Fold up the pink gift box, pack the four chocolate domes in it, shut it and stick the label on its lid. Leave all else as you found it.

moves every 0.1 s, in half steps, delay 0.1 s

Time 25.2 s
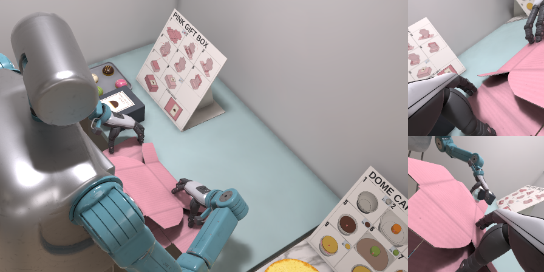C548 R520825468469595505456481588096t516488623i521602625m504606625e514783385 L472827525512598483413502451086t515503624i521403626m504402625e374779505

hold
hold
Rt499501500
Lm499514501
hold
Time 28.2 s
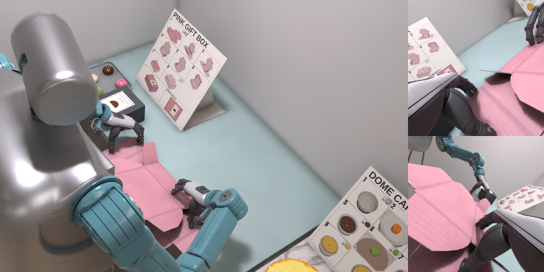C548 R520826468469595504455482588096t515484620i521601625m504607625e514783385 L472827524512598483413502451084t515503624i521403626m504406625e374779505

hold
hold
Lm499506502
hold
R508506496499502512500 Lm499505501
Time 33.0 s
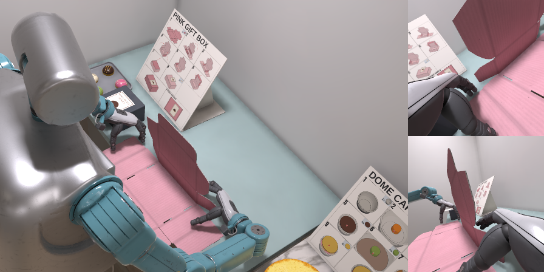C548 R530821469419553526512472595096t515488623i521605624m504607625e517781392 L473825525509598480413498451085t515503624i521403626m504403626e377779507

Re497532488 Le500520510
R500498500e498538483 Le499526512
Re498544483 Le499530514
Re499544484 Le501532516
Re501544486 Le502532517
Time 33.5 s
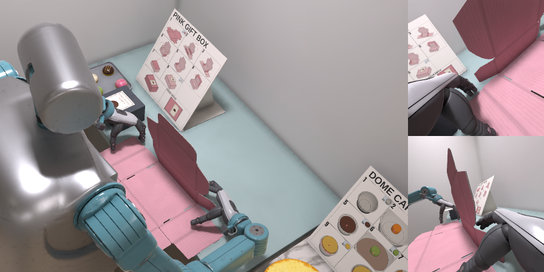C548 R530821469419553526512472595096t515488623i521605624m504607625e516789388 L473825525509598480413498451085t515503624i521403626m504403626e376784509

R500500500e501542488 Le503532515
Re503540490 L500500500e503530515
Re503534492 Le503526512
R500500500e504526495 L500502500e503520510
R500502500e501516498 Le502512507
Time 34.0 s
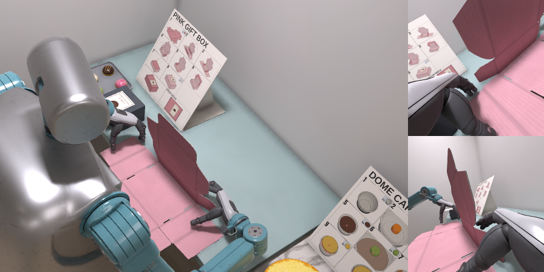C548 R530821469419553526512472595096t515488623i521605624m504607625e517800385 L473825525509598480413498451085t515503624i521403626m504403626e377792513

hold
hold
hold
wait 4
R502500501 L502500504 B499500501
R505500504 L505500506 B497499501
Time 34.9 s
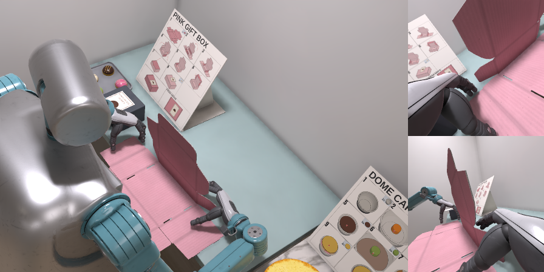C548 R530821469419553526512472595096t515488623i521605624m504607625e517802385 L473825525509598480413498451085t515503624i521403626m504403626e377794514

R505500506 L508500509 B495498502
R507500508 L511500509502502501500 B494497503
R508500509500502500500 L511500511 B493497504
R511500511 L515500517500502500500 B491496505
R513500513500504500500 L517500518 B490495506
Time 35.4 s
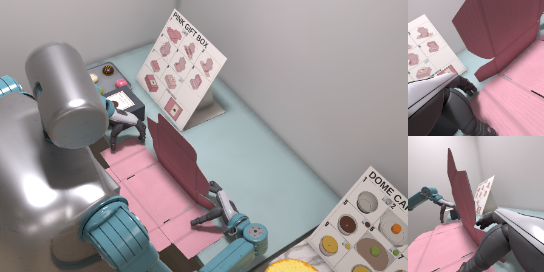C548 R530821469419553525512472595096t515488623i521605624m504607625e517802385 L473825526508598481413498451085t515503624i521403625m504403626e378794513

R515500514 L518500519500502500500 B489495506
R516500515501504498500 L523500520500504500500 B488494507
R517500518 L524500524500504500500 B487494507
R518500516500504500500 L524500524 B487494508
R519500517 L524500524500502500500 B486493508
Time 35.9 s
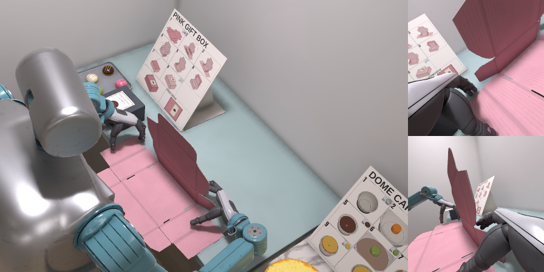C548 R530821469419553526512471595096t515488623i521605624m504607625e517800385 L473825526508598480413498451085t515503624i521403626m504403626e379794508

R518500519500504500500 L525500527500504500500 B485493508
R519500517 L526500525500504500500 B485493508
R518500519498504499500 L525500527501504498500 B486493508
R518500519498504499500 L525500527 B486493508
R519500517500504500500 L526500525500502500500 B486493508
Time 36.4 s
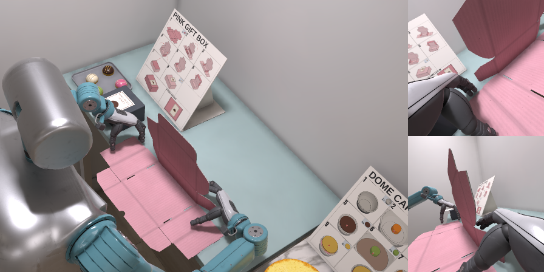C548 R530821469419553526511472595096t515488623i521605624m504607625e518798384 L473825526508598480413498451085t515503624i521403626m504403626e380793502

R518500516500504500500 L524500524500504500500 B486493508
R517500518 L523500523 B487494507
R515502517500502500500 L521500522500502500500 B488495507
R513500515500504500500 L520500520500502500500 B489495506
R513500513 L517500518500502500500 B490495506
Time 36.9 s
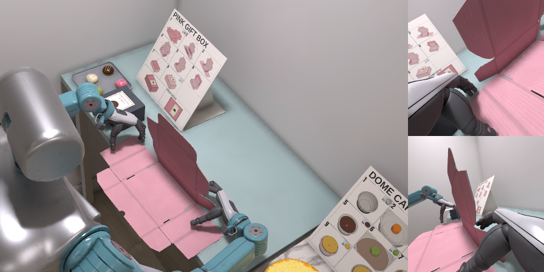C548 R530821469419553525511472595096t515488623i521605624m504607625e519795385 L473825526508598480413498451085t515503624i521403626m504403626e382792497

R513498510 L515500514500502500500 B491496505
R510500510500502500500 L513500513 B492496504
R505500509 L511502511500502500500 B494497503
R506500505 L508500509 B496498503
R505500504 L505500506 B497499502
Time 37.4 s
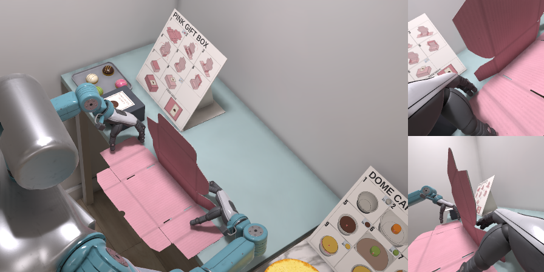C548 R530821469419553526512472595096t515488623i521605624m504607625e519793384 L473825525508598480413497451085t515503624i521403626m504403626e384791493

hold
R500500500 L502500501
hold
R502502501
hold
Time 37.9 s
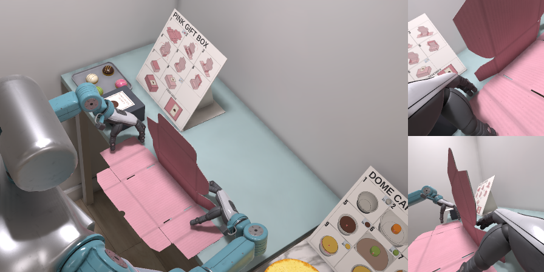C548 R530821469419553525512472595096t515488623i521605624m504607625e519792385 L473825526508598480413497451085t515503624i521403626m504403626e384790493

hold
hold
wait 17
R516490492t500504501i500497501m500498500 L504486488503516500500t500499500i500501500
R535480481t500512501i500491501m500493500 L510472475507534501500t500495500i500505500m500504500
R548468467t500517501i500486501m500488500 L513472464510548500500
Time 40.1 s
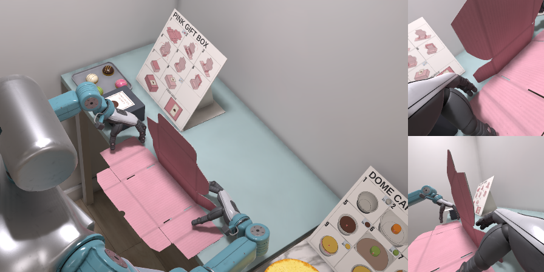C548 R532820468419553525512472595096t515490623i521603625m504605625e520792385 L473823524507598481410498457084t515502624i521404626m504403626e384790493

R549464457498502499500t500514501i500488500m500487501 L513484457510556500500t500499500i500499500m500500499
R537472463494508495500t500506500i500490499m500487500 L513488454510562500500t500492501i500505501m500502500
R524486476489516489500t500505500i500496500m500489500 L514488453510562500500t500499500i500502500
R515496487477532480500t500504500i500496500m500495500 L515488454510562500500t500495500i500503500
R512500494469546471500i500497500m500499500 L515488454512562501500t500489500i500506500m500504500
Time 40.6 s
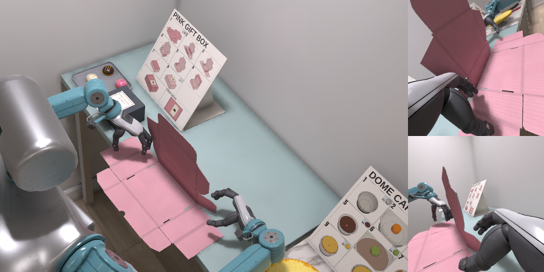C548 R542814460425559529518477596065t515507624i521587625m504586625e524791377 L476819513499599490400500508072t515495625i521409626m504408625e387786497

R507504498463558463500t501512500i500490500m500497500 L516488449512562501500t500503500i500499500m500501500
R502506504461562459500t500503500i500498500m500498500e476520449 L519492449512562501500m500499500
R500506510465558463500t500498500i500502500m500499500 L528500454510552500500
R500508513472548468500 L536510460506538499500
R497514513480534477500 L547524465503520500500
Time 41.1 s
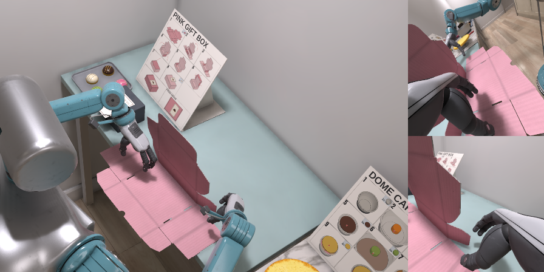C548 R544817461465588532559494580057t515511625i521583625m504584625e518797363 L482817501496600501418496557074t515497625i521409626m504408626e398782499

R495520514487522487500 L556534470
R488528519494510495500 L554540476
R484534521 L545538481500500500500
R486526515 L525536491
L507532498
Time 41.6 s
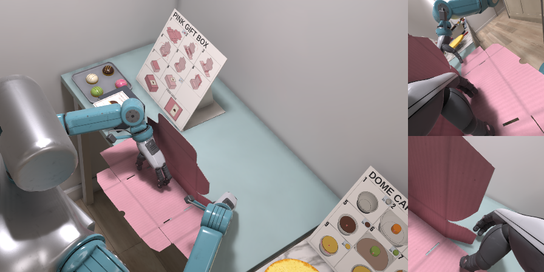C548 R542823465477593529569495572060t515510625i521584625m504584625e513800367 L494826494496600502421495561075t515498625i521409626m504408626e410783494

R499502502 L496524502
hold
hold
R502500501 Lm499497501
Li500499500
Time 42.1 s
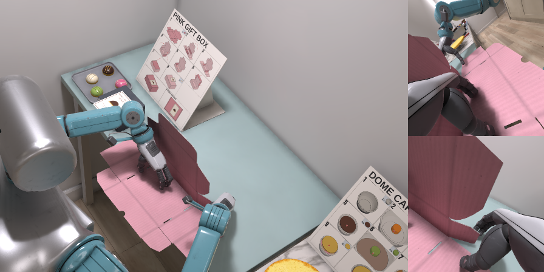C548 R542824465477593529569495572060t515510625i521584625m504584625e512800368 L495827494499600501421499562074t515498625i521409626m504410625e411784493

Li500498499m499496501
hold
R505502504
L496520502m499495502
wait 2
R493500482495504494500 Lm499494502
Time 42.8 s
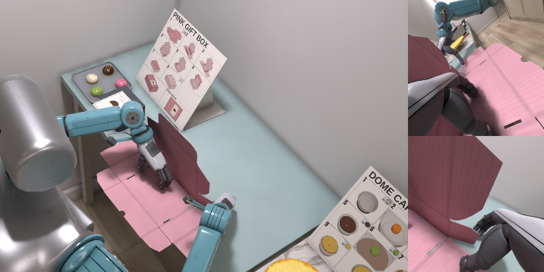C548 R542824465477593529569495572060t515510625i521584625m504584625e512800368 L495827494499600501421499562074t515498625i521408625m505410624e411784493

R481502465490506490500
R463504456483510487500 Lm498493502
R449506458480514487500 Li500500501
R436504465483516492500
R426502478490518503500 Lm498492503
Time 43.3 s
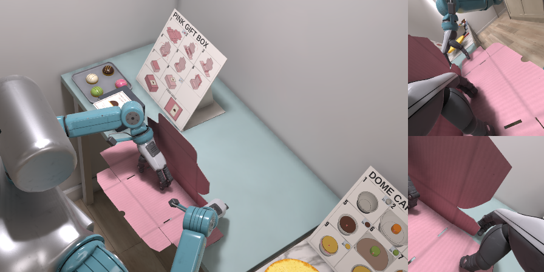C548 R535824457487597520574496567060t515510625i521584625m504584625e507803363 L495827494499600501421499562075t515498625i521407625m505410624e411784493

R419502500499524507500 Li500501500
R417502522507530511500e453514522 Lm498492502
R425504545513534510500e480504533 Lm498491502
R438504564515536507500i500498500e496496548 Lm498491502
R457504575516538505500e500492563 Lm498490502
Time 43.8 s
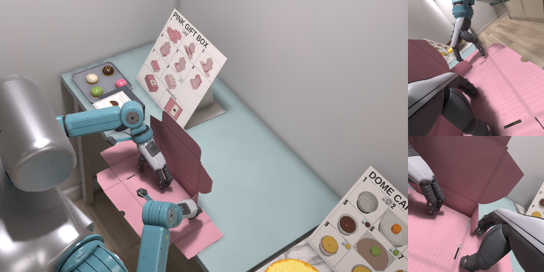C548 R515825459487596525588499548060t515510625i521585625m504584625e496807367 L495827494499600501421499562074t515498625i521408626m504410625e411784493

R474504579518536503500e501488571
R493504571514530501500e504486564
R507504556510520500500e499488550 Lm497490502
R510502533504510501500e496492528 Lm497489502
R505502514502504501500e497498510
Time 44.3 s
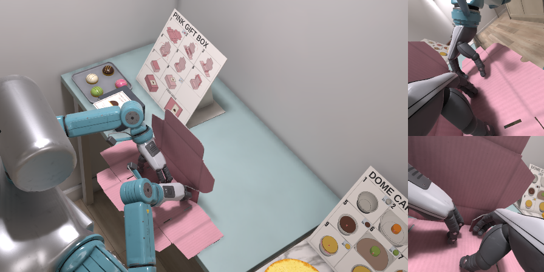C548 R509825477495592540598496521059t515509625i521583625m504584625e496804383 L495827494499600501421499562074t515498625i521408626m504410625e411784493

Lm497489501
Ri500501500
Lm498488501
hold
hold
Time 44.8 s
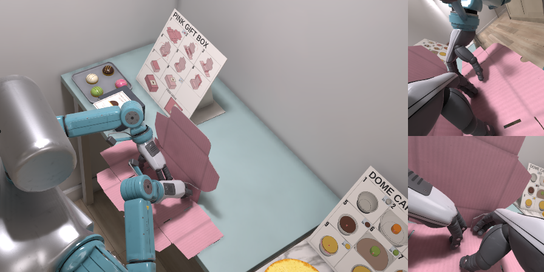C548 R509825479495591540598496519060t515509625i521584625m504584625e495804384 L495827494499600501421499562075t515498625i521408626m504409625e410784493

hold
Lm497488501
R502502494500498500500
R500500464494486501500e527502465 Lm497487501
R500498434487472500500e548500438
R515498418483466499500e559494424
R528498421484466501500e560488422
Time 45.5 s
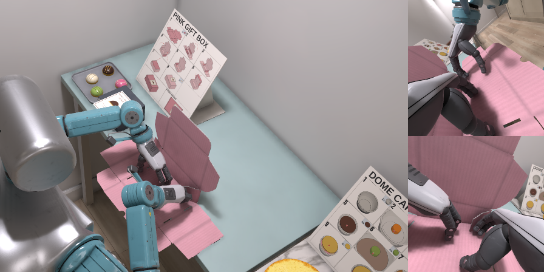C548 R509825471492593536596497529060t515509625i521584625m504584625e500804378 L495827494499600501421499562075t515498625i521408626m504408625e410784493

R530484435490478500500
R524468450
R519460459
R515464464 Lm500495501
R510478477 Lm501499501
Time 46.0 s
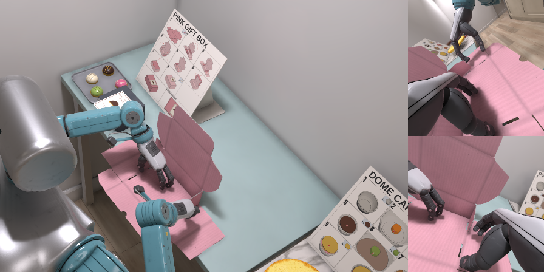C548 R514819455487595528590499544060t515509625i521584625m504584625e511801363 L495827494500600501421499562080t515498625i521408626m502399625e411784493

Lm501503501
R502500501 Lm501506502
Lm502508502
Lm502510502
Lm502511502
Lm502513501
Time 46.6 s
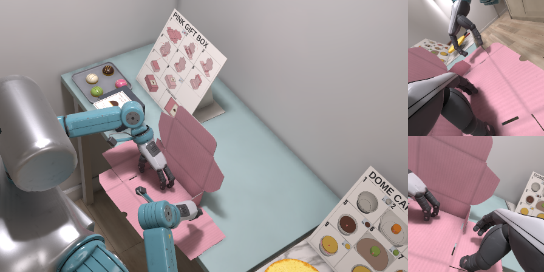C548 R516816451487595528590499544060t515509625i521584625m504584625e512801361 L496827494500600501421499561080t515498625i521408625m502398625e411784493

R499502502 Lm502514501
Lm502516501
Lm502517501
Lm502517501
Lm502516501
Lm502516501
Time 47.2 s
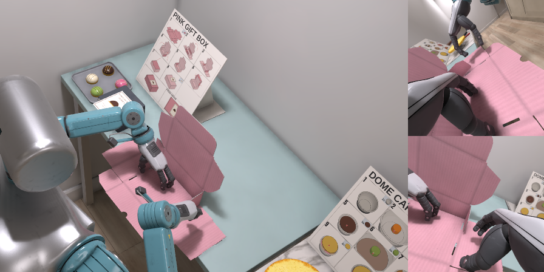C548 R515816451487595528590499544060t515509625i521584625m504584625e512801361 L496827494500600501421499561077t515498625i521409625m504404625e411784493

R528494499506488505500
R576480496519468512500
R612468498528458516500 Lm500504501
R622460509531458516500 Lm499500501
R606458533526470512500e563444488 Lm499498501
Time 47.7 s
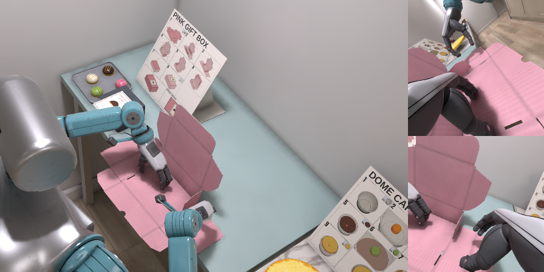C548 R528813451475591534580500560060t515509625i521584625m504584625e521794351 L496827494499600501421499562070t515498625i521409625m506417625e411784493

R572464561e543470543 Lm499496501
R524478564 Lm499495501
R477490546 Lm498494502
R456498514 Li501500500m498492502
R453502486 Lm498491502
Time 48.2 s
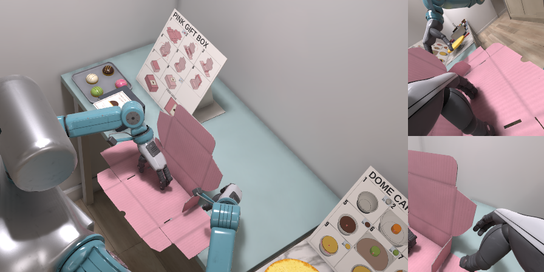C548 R540805463465585540572497570060t515509625i521584625m504584625e530787357 L495827494499600501421499562072t515498625i521407625m505415625e411784493

R480502467 Li501501500m498490501
R526498457 Lm498489502
R543498465 Lm498488502
R527500481 Li501503501m497487502
Lm497485502
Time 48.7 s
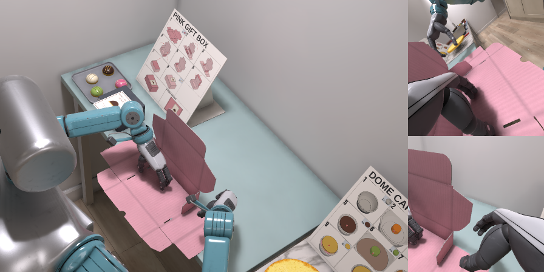C548 R539804455466585540572496569060t515509625i521584625m504584625e529787350 L495827494499600501421498562073t515498625i521406625m505414624e411784493

Lm497485502
R503502502 Li501503500m498485501
R496502499502498497500 Li500503500m498486501
R456508489513494480500 Li500503500m498485501
R413514478523490460500
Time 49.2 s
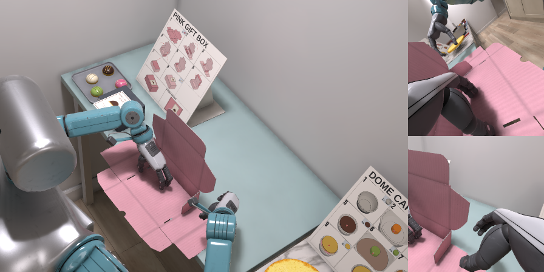C548 R538804454468585541571493570060t515509625i521584625m504584625e529786348 L495827494499600501421499562074t515498625i522408625m504410625e411784493

R388514472532488449500 Lm498485501
R384512471533488447500
R385512472533486447500
R386516475532488449500
R389534487525490458500 Li499502500
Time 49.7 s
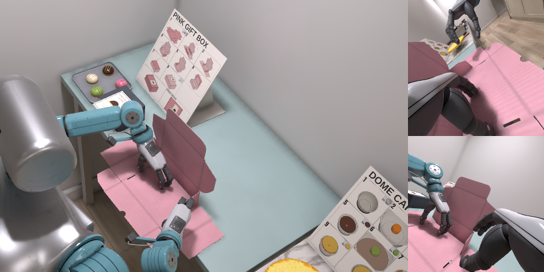C548 R510807448500578563549445568060t515509625i521584625m504584625e505797331 L495827494499600501421499562076t515498625i522409625m503407625e411784493

R392552502516494469500 Lm499488502
R401568520508496483500 Lm499489502
R414576532
R452578539 Li500498500m499490501
R491574541
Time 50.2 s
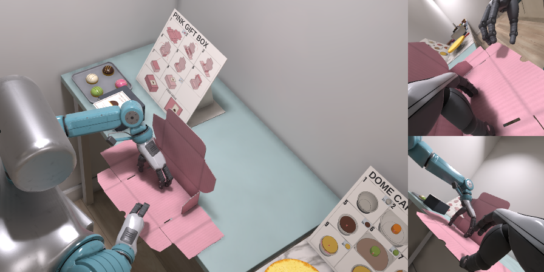C548 R485822451512570571534430563060t515509625i521584625m504584625e464801330 L495827495499600501421499561075t515498625i521410625m504406625e410784493

R527554544 Lm500490501
R544532541 Lm500491501
R533514526
R515504509
hold
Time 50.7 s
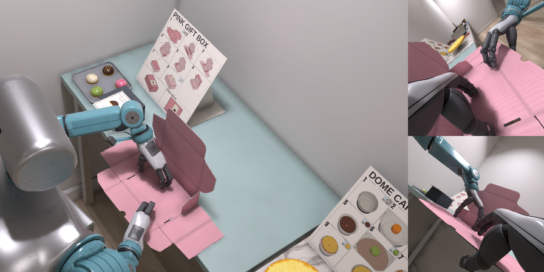C548 R490832460511570571534430563060t515509625i521584625m504584625e463806341 L495827495499600501421499561076t515498625i521408625m504407625e410784493

Lm499492502
hold
R497496498
R491484493499500502500 Lm499492501
R491472493495500504500
R495462496488502506500
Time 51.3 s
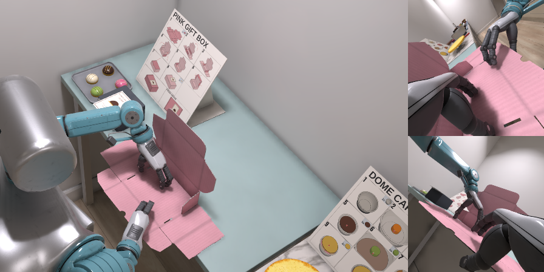C548 R489829459511570570535431564060t515509625i521584625m504584625e464805340 L495827495500600501421499561076t515498625i521408625m504407626e410784493

R503454502485506509500e556506500 Lm499493501
R509450507487508507500e545508514
R519450515489510507500e531510529
R526452522489510507500t500502500e530512543
R535456530489512507500e548512555 Lm499493502
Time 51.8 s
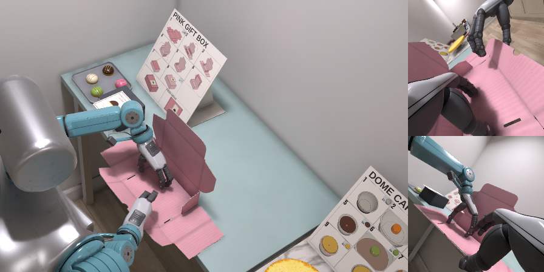C548 R491818460510578561544441568062t515507624i521584625m504584625e474807341 L495827494499600501421499561076t515498625i521408625m504407625e410784493

R543466536487512507500t500503500e558510565 Lm499494502
R547480537485512509500t500504500e563504569
R547492537487510510500t500505500e552500563
R544504534488510509500t500506500e543498556
R541514532488510509500e542494547
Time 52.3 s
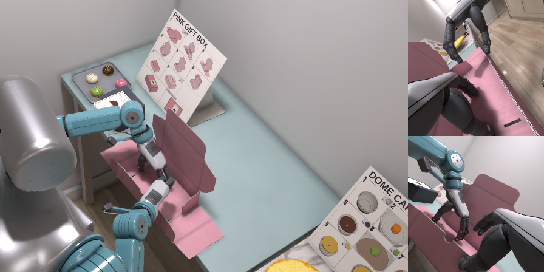C548 R502812469509585551554452569063t515507624i521584625m504584625e488809357 L495827494500600501421499561075t515498625i521408625m504408625e411784493

R536520528491510508500t500506500e536492538
R530524523491508508500e521494529 Lm500494501
R521520516494506505500e503498520
R513514510t499505499e489502511
R501502498501498498500e485504496
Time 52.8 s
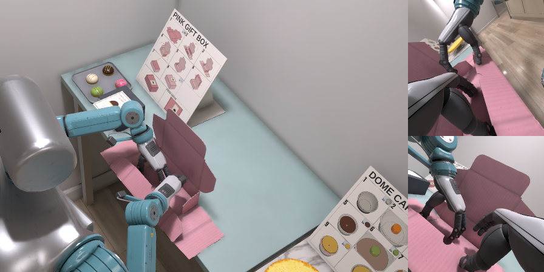C548 R509816474507590544562462568061t516508624i521584625m504584625e494807366 L495827494499600501421499561075t515498625i521408625m504407625e411784493

R485490486506494495500e487504477
R478484470510492490500t499505500 Lm500495502
R479486451513490490500
R489496433512490491500t499501501
R495504418512490491500t499499501
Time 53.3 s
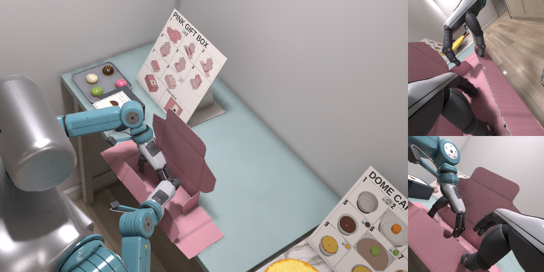C548 R505813466509586551556453569056t516513624i521584625m504584625e492808358 L495827494500600501421499561075t515498625i521408625m504407625e411784493

R504510420506500489500t499498500
R520514435495522491500t500497500
R532516449486540492500t500497500e435506485
R535516451482546491500
R529512462485538493500
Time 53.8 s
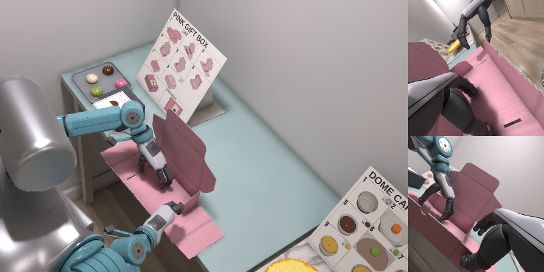C548 R509816448524586546561450561059t515510625i521584625m504584625e484806340 L495827494500600501421499561075t515498625i521408625m504407625e411784493

R515506481491520495500 Lm499495502
hold
hold
Lm500495502
R504502505
R519496517502496501500
